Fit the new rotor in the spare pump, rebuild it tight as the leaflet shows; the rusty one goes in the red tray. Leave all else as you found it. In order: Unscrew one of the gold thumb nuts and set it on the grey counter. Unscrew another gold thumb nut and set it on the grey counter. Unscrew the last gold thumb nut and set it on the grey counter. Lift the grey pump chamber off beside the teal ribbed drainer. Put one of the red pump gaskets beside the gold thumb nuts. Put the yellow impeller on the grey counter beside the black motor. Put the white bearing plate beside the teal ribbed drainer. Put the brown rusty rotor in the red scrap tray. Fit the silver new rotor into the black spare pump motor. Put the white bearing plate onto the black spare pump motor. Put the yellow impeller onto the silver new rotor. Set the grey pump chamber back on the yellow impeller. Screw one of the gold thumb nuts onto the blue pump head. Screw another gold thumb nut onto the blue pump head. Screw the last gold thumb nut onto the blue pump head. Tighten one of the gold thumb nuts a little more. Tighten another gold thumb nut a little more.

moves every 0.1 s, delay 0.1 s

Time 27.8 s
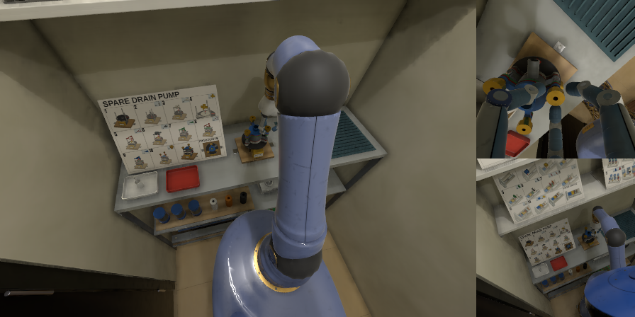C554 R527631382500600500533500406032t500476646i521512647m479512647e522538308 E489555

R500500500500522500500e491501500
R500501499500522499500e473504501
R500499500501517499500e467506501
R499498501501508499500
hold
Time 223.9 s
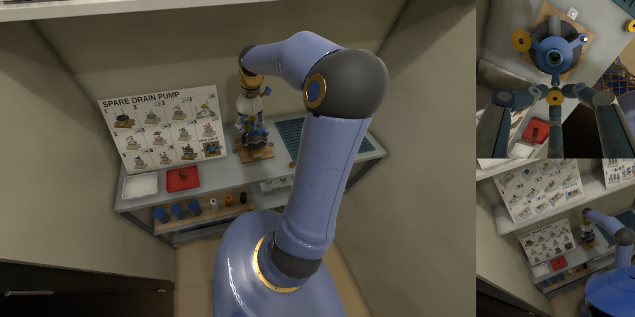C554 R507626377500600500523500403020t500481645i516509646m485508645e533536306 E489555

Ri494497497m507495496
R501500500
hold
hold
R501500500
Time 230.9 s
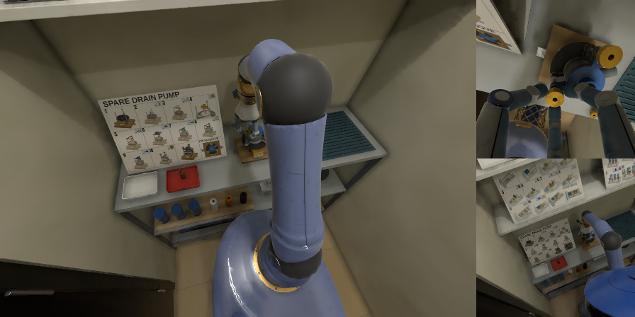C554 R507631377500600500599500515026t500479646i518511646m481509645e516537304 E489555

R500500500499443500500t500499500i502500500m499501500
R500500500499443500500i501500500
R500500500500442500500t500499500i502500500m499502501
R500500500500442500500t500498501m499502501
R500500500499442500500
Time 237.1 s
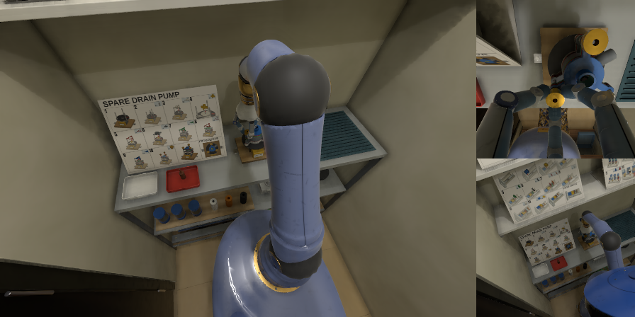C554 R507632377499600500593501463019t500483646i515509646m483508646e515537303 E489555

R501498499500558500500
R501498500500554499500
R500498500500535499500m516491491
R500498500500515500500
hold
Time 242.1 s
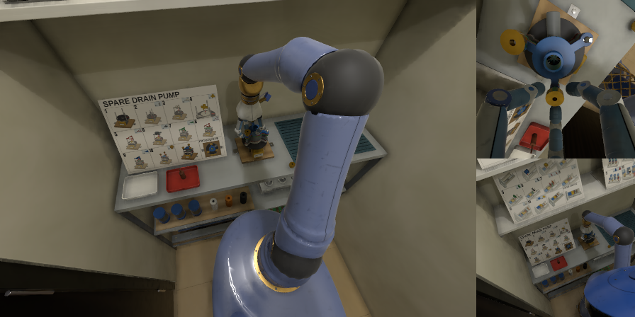C554 R507631377500600500522500402033t500475646i521512647m479512646e533537307 E489555

Rt500504500i496497500m504498500
Rt500504500
Rt500504500i495498500m504498500
Rt500504500i495498500m504497500
Rt500504500i496498500m504497500
Rt500503499i496497498m504498498
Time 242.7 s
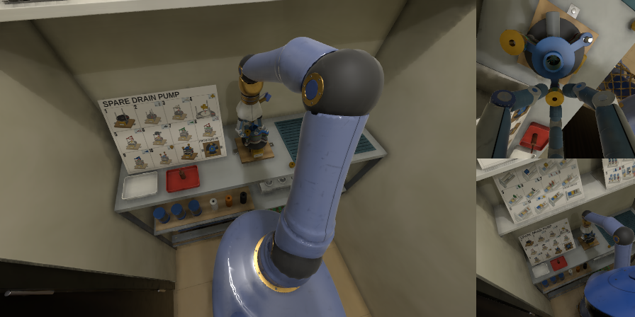C554 R507631377500600500522500402022t500480647i516509647m483510647e533537307 E489555

Rt500510495i487492492m513493492
Rt500517491i479488486m521488486
Rt500518490i477487484m523487485
R500499500500504500500
R500499500500523500500i478488486
R500499500500544500500i478489486m522486486
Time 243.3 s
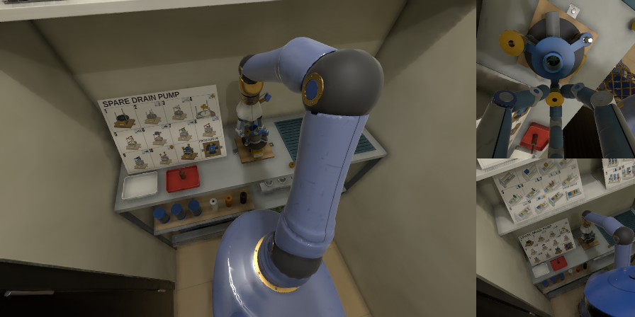C554 R507631377500600500520500402018t500482646i515507646m485509646e533537307 E489555

R500499500500556500500
R500499500500558500500
R500499500500557500500
R500499501500558500500
R500499501500558500500t500516492i477490486
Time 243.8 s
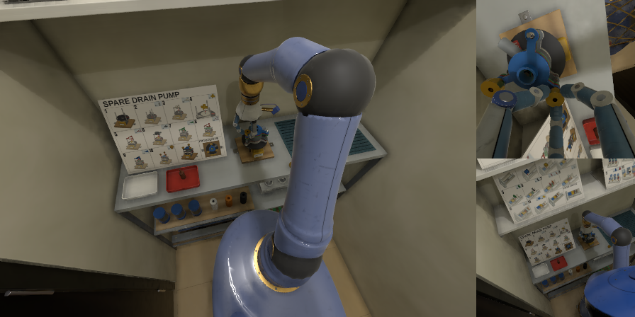C554 R507631377500600500434500425018t500483645i515507646m485510646e529537306 E489555

R500499501500558499500
R501499501500558499500
R501499501500558500500
R501499501500558500500i476490486m521484486
R501499501500558500500
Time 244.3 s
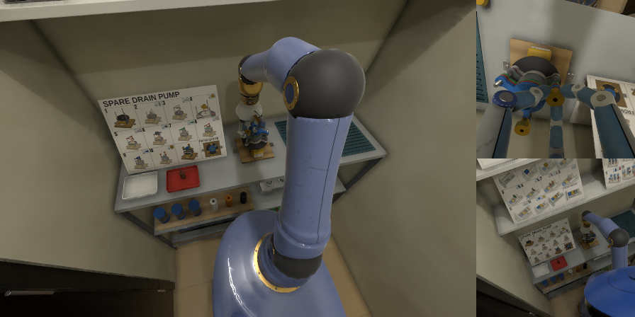C554 R507631377500600500402500519018t500483645i515508646m485510646e526536306 E489555

R501499501500559500500
R502498501500558500500
R502498500500557500500
R502499500500558499500
R502499500500558499500
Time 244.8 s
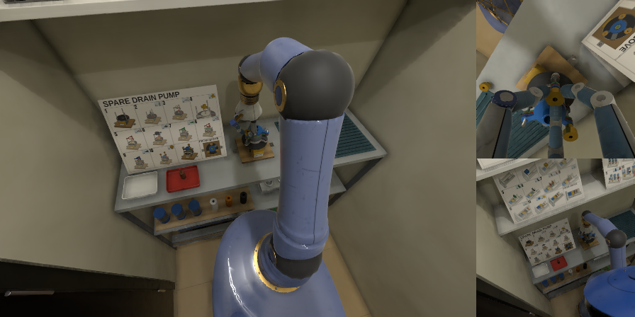C554 R507631377499600500466500594018t500483646i515508646m485509646e523536305 E489555

R502498500500558500500
R502498499501558500500
R502498499501559500500i476491485
R502498499500558500500
R502498499500557500500
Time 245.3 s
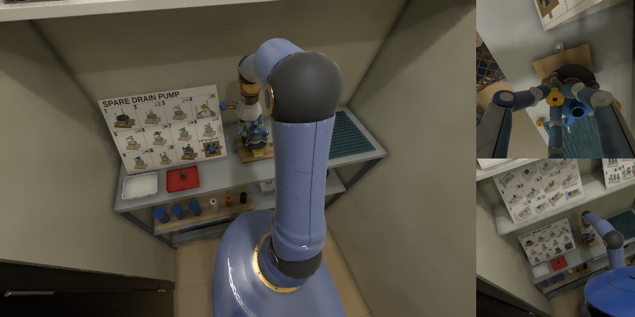C554 R507631377500600500565500576018t500482646i515508646m485509646e519536304 E489555

R502498499500557500500
R501498499500558500500
R501498499500559500500
R501498499501558500500
R500498499501557500500
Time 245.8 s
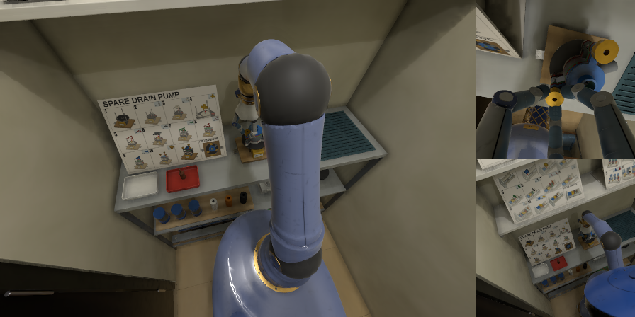C554 R507631377499600500598501483018t500482646i514508646m484509646e515537303 E489555

R500498499500557500500
R500498499500558500500
R500497499500554500500i477490486m523486485
R500497500500535500500
hold
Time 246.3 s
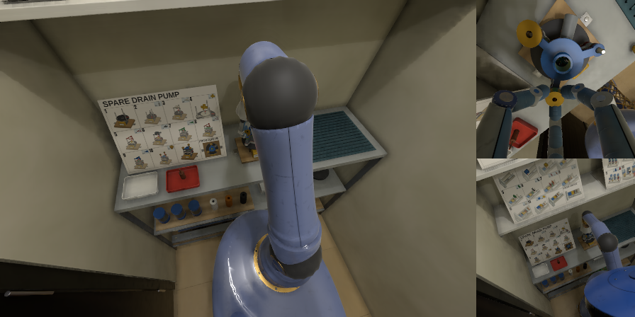C554 R507632377499600500537500407018t500482646i514508646m484509646e511538303 E489555

hold
hold
Rt500508496i488495494m512492493
Rt500499500i499500500m501500500
Ri501500500m499500500
Rt500498500i501501500m499500500
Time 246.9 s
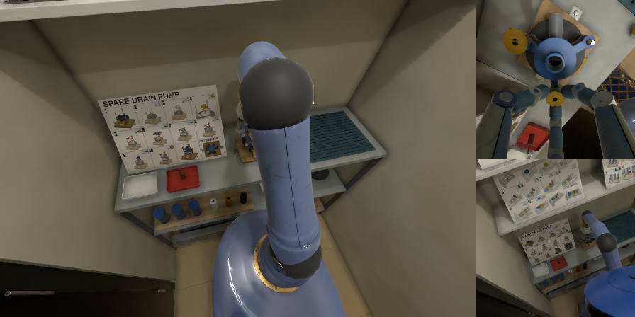C554 R507631377499600500526500403021t500481646i515509647m483510647e510538303 E489555

Rt500498500i501501499m499500499
R500500499t500497500i502501499m498501499
Rt500495500i506503499m495503499
Ri506503500m496503500
hold
Rt500498501
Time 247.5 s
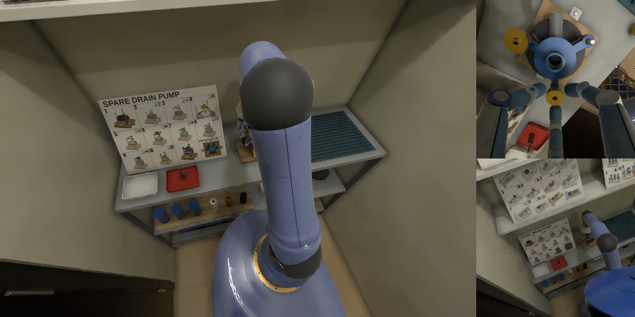C554 R507631377500600500526500403032t500476646i520512646m479512646e511538303 E489555

hold
hold
R500493500
R500481500
R507475498500491500500
R519480493500474499500
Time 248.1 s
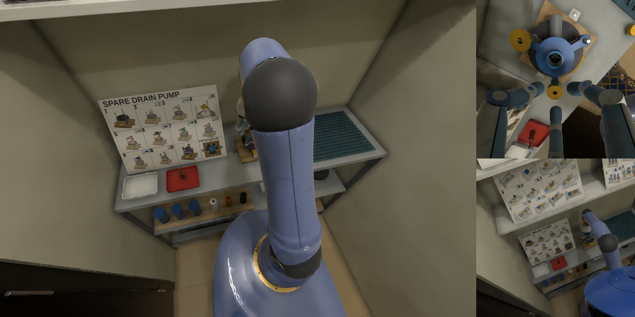C554 R508626377499600500527500404036t500474647i522513646m478513646e511537301 E489555

R532488488500459499500
R542494485499451500500
R547497483499449500500
R550499482499447499500
R548501482499446499500
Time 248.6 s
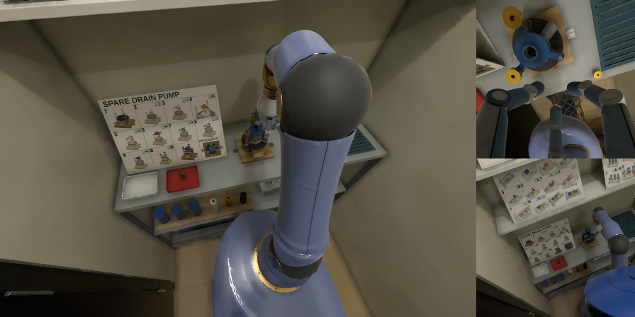C554 R527622370500600500586501450036t500474647i522513646m478513646e521533295 E489555

R544506484499447499500
R539512486499447500500
R534518487499447500500
R528524490500447499500
R523529492500447499500
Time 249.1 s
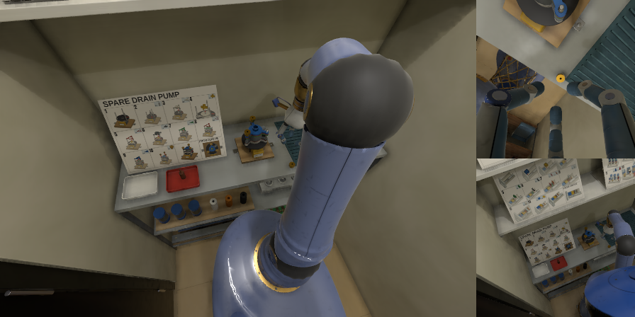C554 R547628363499600500591500541036t500474647i522513646m478513646e529531292 E489555

R518534493500447499500
R513539495499447500500
R509542497499448500500
R506544498500451500500
R502537499501463500500
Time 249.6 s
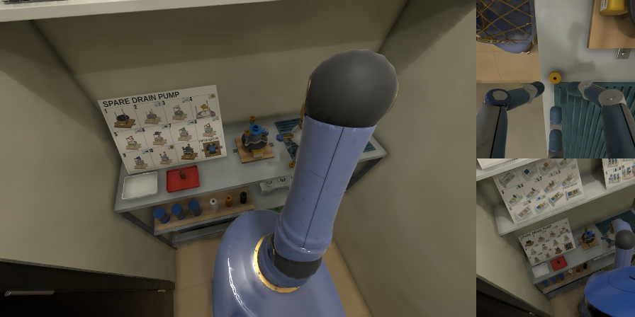C554 R555647360500600499520501598036t500474647i522513646m478513646e531534300 E489555

R501525499501481500500
R500513499
R500504500
hold
hold
R500500500
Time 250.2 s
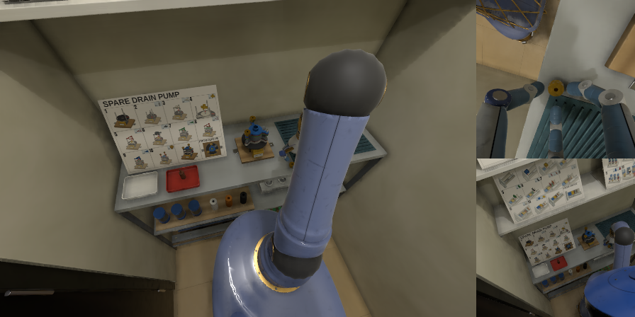C554 R555657360500600500495500600036t500474647i522513646m478513646e533537307 E489555

hold
R500501500
R500502501
hold
R500500500
hold
R500501500
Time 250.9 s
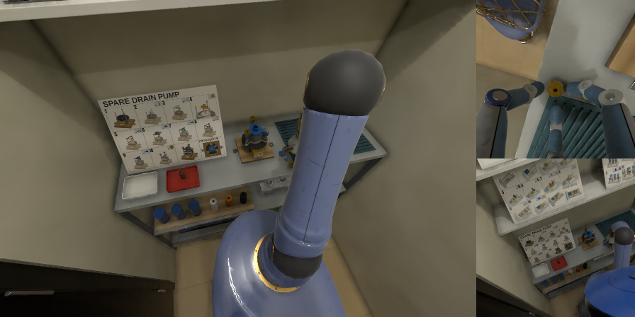C554 R555657360500600500495500600036t500474647i522513646m478513646e533537308 E489555

R500508500
R499516500
R499514499
hold
hold
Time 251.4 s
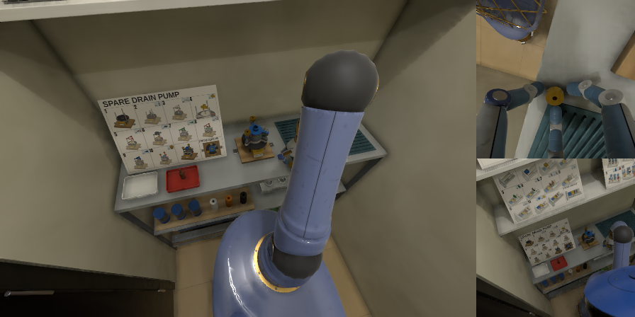C554 R555662360500600500495500600036t500474647i522513646m478513646e534539311 E489555

hold
Rt500503500i499499501m501499501
Rt500506500i494497501m506496501
Ri491495500m509494500
Rt500506500i495497500m505497500
Rt500506499i495497499m505497499
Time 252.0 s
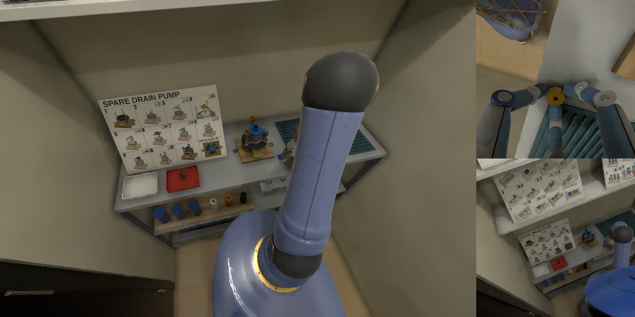C554 R555662360500600500495500600024t500479647i517510647m483510647e534539311 E489555

Rt500505498i495497497m505497497
Rt500507496i490494494m511494494
Rt500510495i486491492m515491492
Ri487492493m514492493
R500497500m513493493
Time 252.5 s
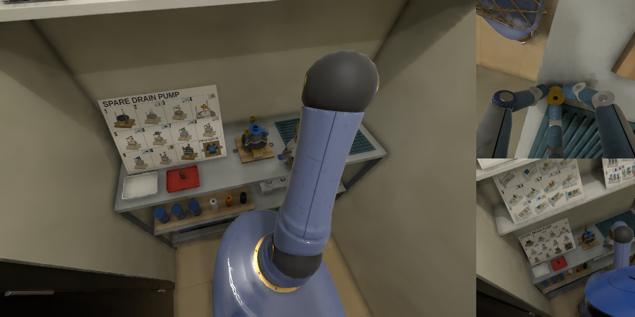C554 R555662360500600500495500600020t500482646i516509646m485508646e534539311 E489555

R500491500500498499500
R500479500500483500500
R500468500499464500500
R500462501499452500500
R498460502500448500500
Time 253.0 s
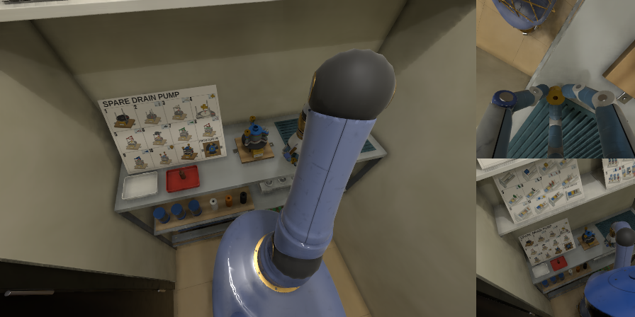C554 R555652360500600500462500593019t500482646i516509646m485508646e534536305 E489555

R497461503500447500500
R496462503499447500500
R494465505499447500500
R492468507499447500500
R490470509500446500500
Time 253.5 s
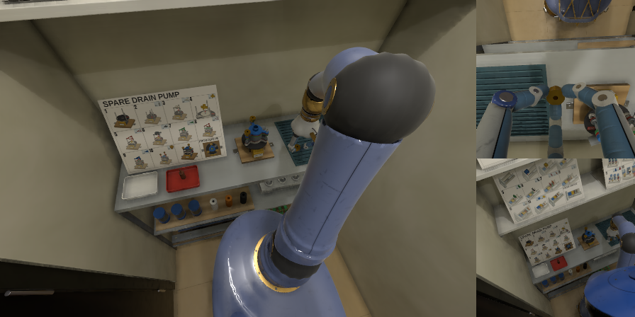C554 R553633362500600501403500523019t500482646i516509646m485508646e535532293 E489555

R488473510500446500500
R484478513500446500500
R480482516500446500500
R476489520500447500500
R473494522500449500500
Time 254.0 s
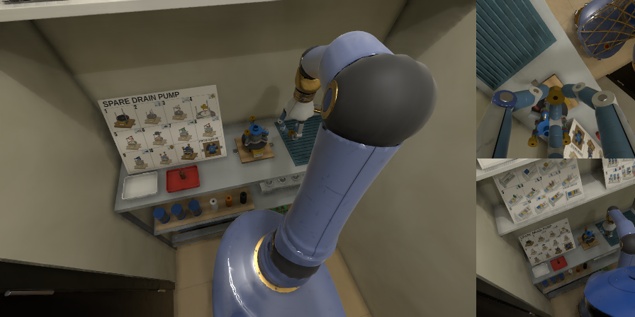C554 R545621368500600500426500432019t500482646i516509646m485508646e534532292 E489555

R476499519500459500500
R483500514500471500500t500510495i486494493m512494493
R488500510500479500500
R489501509500481501500
R489502509500481501500e509503508
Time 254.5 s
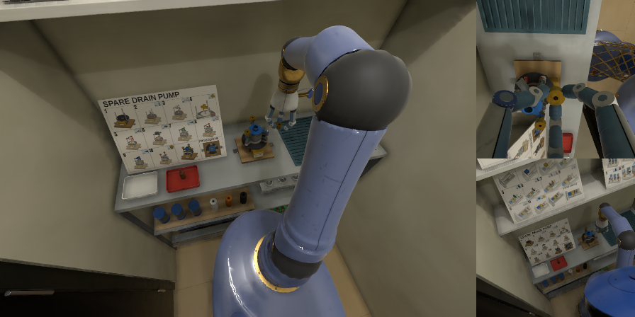C554 R535620376501600500478500402019t500482646i515510646m485509646e534534299 E489555

R489503509500480501500e524505509
R490504508500479501500e538509510
R491504508501478501500e544514512
R490503508501478501500t500509496i487492493m514494494e544518514
R489504508501479501500e543522518
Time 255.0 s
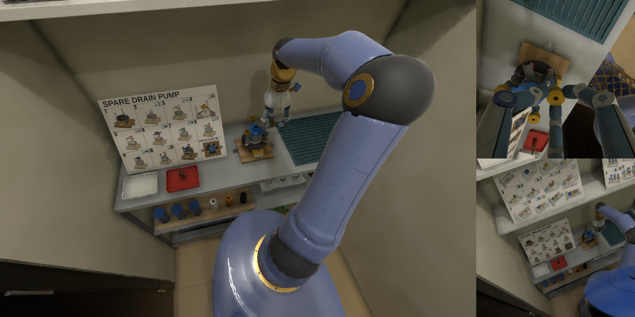C554 R530622380501600500516499401019t500482646i515510646m485509646e547538305 E489555

R493509505501486501500e534520516
R497514502e522515511
R498511500e510508506
hold
hold
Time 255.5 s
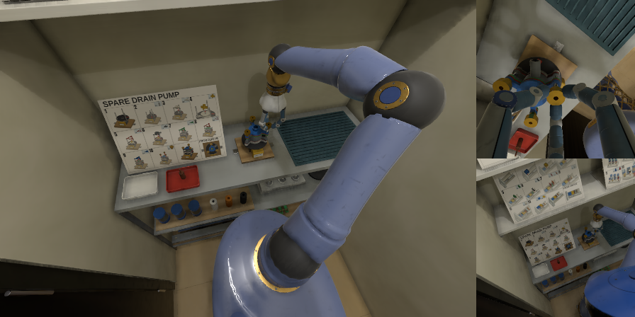C554 R527627382500600500532500405019t500482646i515510646m485509646e562546311 E489555

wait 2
R501500499
R501501499e505503502
R500503499e507505503
R500505500e506506504
R500505500e504505503
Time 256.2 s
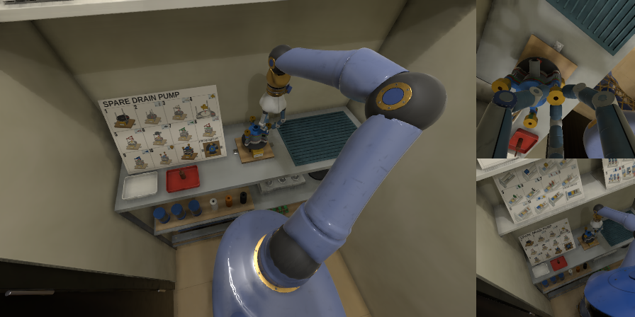C554 R527627382500600500532501405019t500482646i515510646m485509646e563547312 E489555

R500505500e504504503
R500506500
R501507500
R501505500
R501503500
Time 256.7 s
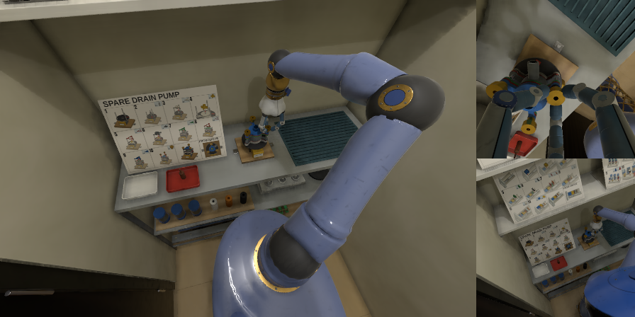C554 R527630382500600500532500405019t500482646i515510646m485509646e565549313 E489555

R501503500
R500500500
hold
R501500501
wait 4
R502500501t500511495i485492492m517493491
R502501501500504500500
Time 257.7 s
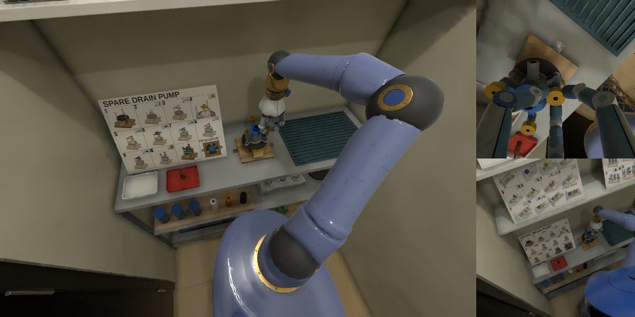C554 R527631382500600500532500405019t500482646i515510646m485509647e565549313 E489555

R502501501500522500500m517492490
R502500501499542500500i485491492m517492491
R502500501499554499500
R502500501500556499500
R502500500500557500500
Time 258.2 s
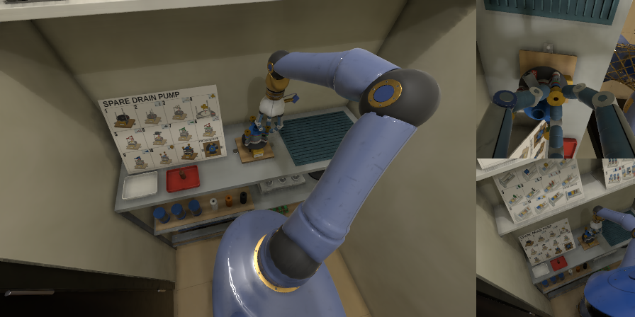C554 R527631382500600500473500404019t500483646i515510646m485510646e560546312 E489555

R502500500500557500500
R502500500499557500500
R502500500499556500500
R502500500499557500500
R502500500500557499500e489496498
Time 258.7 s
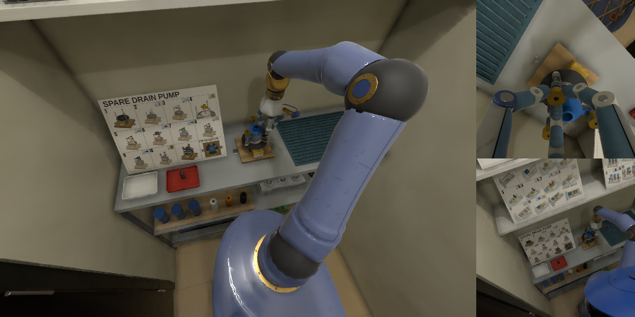C554 R527631382499600500404499471019t500483645i515510646m485510646e551541310 E489555

R501500500500557499500
R501500500500556500500
R501500500500556500500
R501500500499557500500i483492491
R501500500499556500500
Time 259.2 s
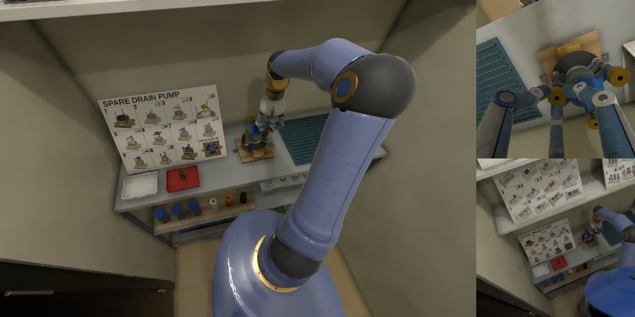C554 R528631382500600500425500566019t500483646i517509646m487510646e545539309 E489555

R501500500500556500500
R500500500500556500500
R500500500500556500500i482494491m514491491
R500500501500556500500
R500500501500556500500i481493490e494499500
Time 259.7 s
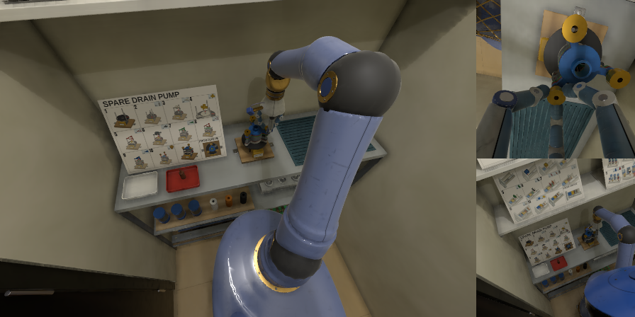C554 R528631382500600500516500599019t500482646i516509646m487509646e539538308 E489555

R500500501500556500500
R501500501500556499500
R501500501500556499500
R501500501500556500500i483494492m515493492
R501500501500556500500
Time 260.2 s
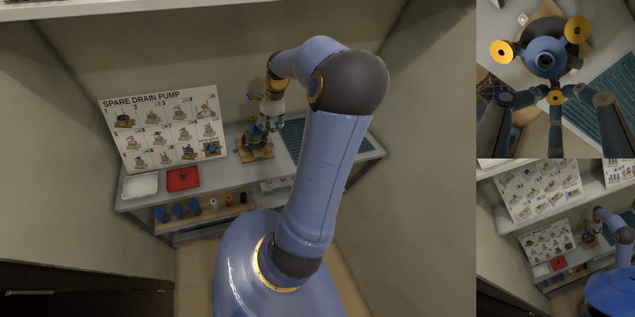C554 R528631382500600500592500540019t500482646i515509646m485508646e535538308 E489555

R501500501500556500500
R501500501501557499500
R501500501501556499500e496500500
R501500501500556500500
R502500501500556500500
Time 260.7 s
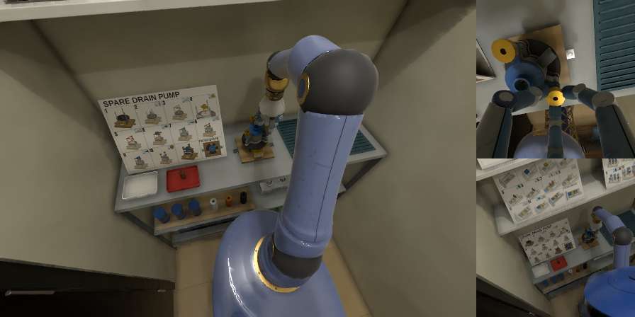C554 R527631382500600500583500444019t500482646i514510646m484508646e532537308 E489555

R502500501500556500500
R502500501500553499500i486492492m518493491
R502500501500543499500e482501501
R502500500500529499500e467503501
R502500500500522499500
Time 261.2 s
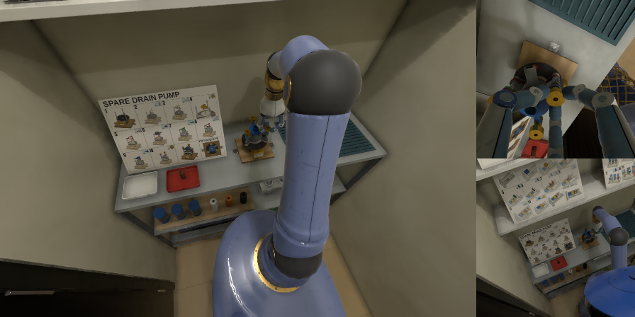C554 R527631382500600500509500400019t500483646i514511646m484509646e527538308 E489555

R502499500500521499500
R502499500501520499500
R502498501501514499500e461513503
hold
R502498500i486490492m519493490
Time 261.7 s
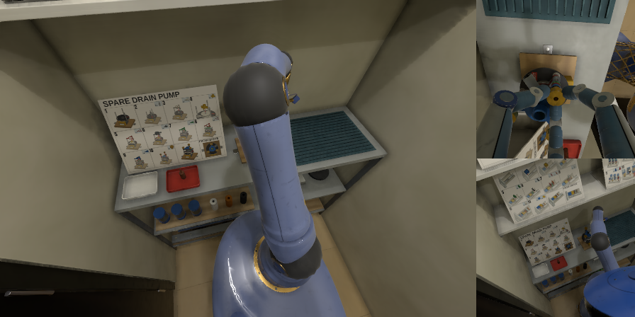C554 R527631382499600500477500403019t500483646i514511646m484510646e505542309 E489555

R502498500
Rt500509496i487491493m517493492
R502499500t500504498i494496497m508497497
Rt500499500i499500500m499500500e494503501
R501499500500484499500t500499500i501501500m499500500e495503501
R501500500499462499500t500498500i501501500m499500500
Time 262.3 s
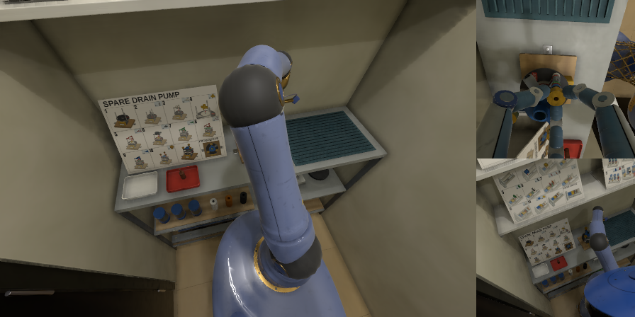C554 R527631382499600500477500403021t500482646i515511646m484511647e503543309 E489555

R501500500499447500500t500498500i502500499m499501499
R501500500499444500500t500496500i504501499m498502499
R500500499500444500500t500497500i503501500m498502499
R500500499500445500500
R500500500499445500500t500499500i502500500
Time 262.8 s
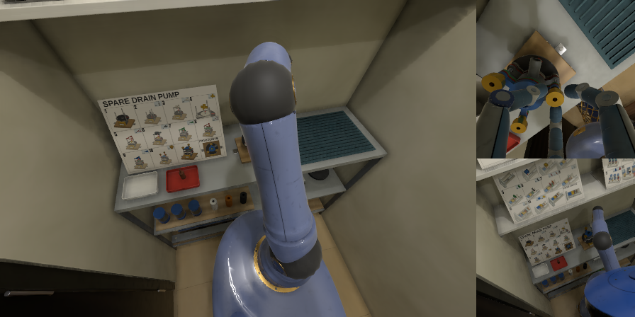C554 R527631382500600500558500419028t500478646i518513646m480512646e508541308 E489555

R500501500499444500500t500499500i502500500m499500500
R500500500499444500500t500498500
R500500500500444500500t500498501
R500500500500445500500i501500501
R500500500499444500500
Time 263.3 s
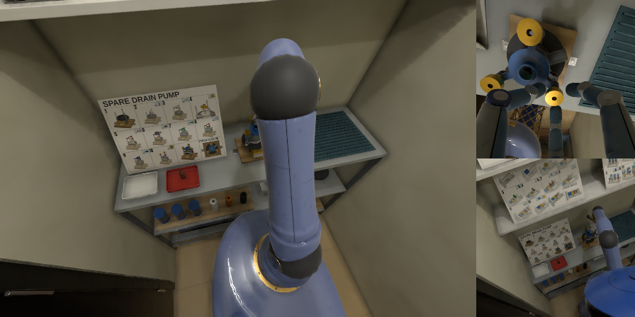C554 R527631382500600500600500505032t500476646i520513646m479512646e515539308 E489555

R500500500499444500500
R500500500499445500500i500499500
R501500500500444500500
R500500500500444500500
R500500500499445500500
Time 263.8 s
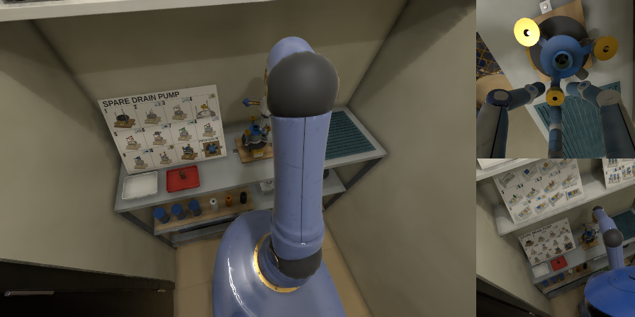C554 R527631382500600500549499587033t500475647i521512647m479512646e520538308 E489555

R500500500499445500500
R500500500499443500500
R500500500499443500500
R500500500500444500500
R500500500500444500500
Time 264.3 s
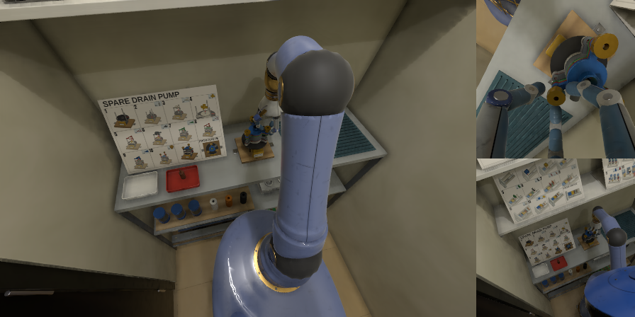C554 R527631382500600500453500588033t500475647i521512647m479512646e525538308 E489555

R500499499500445500500
R500500500499444500500
R500500500499444500500
R500500500500444500500
R500500500500445500500e503499500
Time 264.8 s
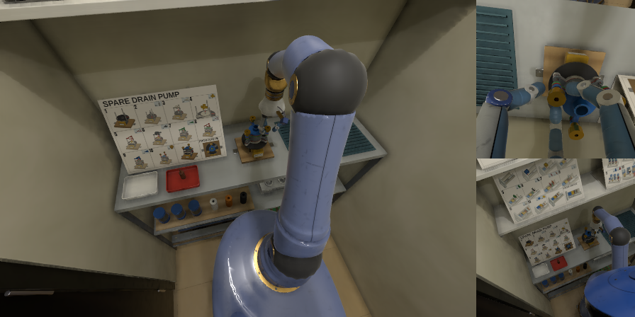C554 R527631382500600500400500507033t500475647i521512647m479512646e529538308 E489555

R500500500500444500500
R500500500500444500500
R501500500500444500500
R500499500500445500500
R500500500500445500500
